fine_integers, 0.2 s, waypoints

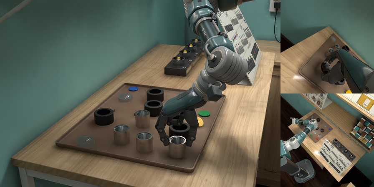R 521 -347 43, 0 -1 -100, 41 -91 1, 39, tips 15 19 125, 24 73 126, 6 72 126, -10 40 66, -21 39 60. Base. Camera 1167 64 494, -71 -58 -39, -62 78 -3
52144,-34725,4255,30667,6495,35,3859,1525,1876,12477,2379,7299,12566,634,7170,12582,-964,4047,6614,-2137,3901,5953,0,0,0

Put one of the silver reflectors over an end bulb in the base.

52181,-34699,4292,30711,6362,81,2359,1524,2508,12326,2361,6999,12547,629,6860,12433,-964,4047,6520,-2120,3903,5958,10,-12,3
